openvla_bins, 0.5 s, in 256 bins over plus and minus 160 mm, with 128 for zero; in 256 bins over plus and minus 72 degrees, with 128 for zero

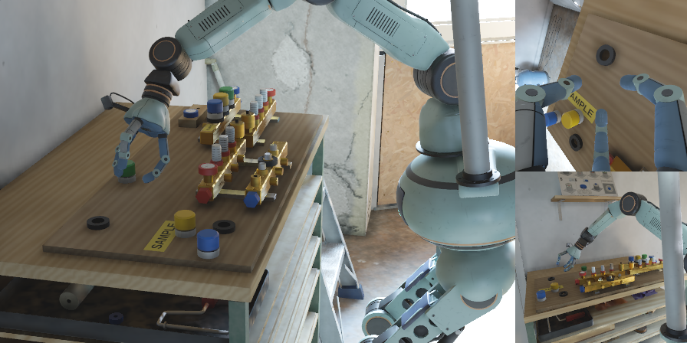R -254 -4 1622, -29 91 -28, 23 36 91, 56, tips 0 -36 147, 31 18 147, -31 18 147. Base. Camera 700, 0 -93 -37

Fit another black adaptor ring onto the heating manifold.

94 163 105 101 141 139 100 128 128 128 128 128 128 128 128 128 128 128 128
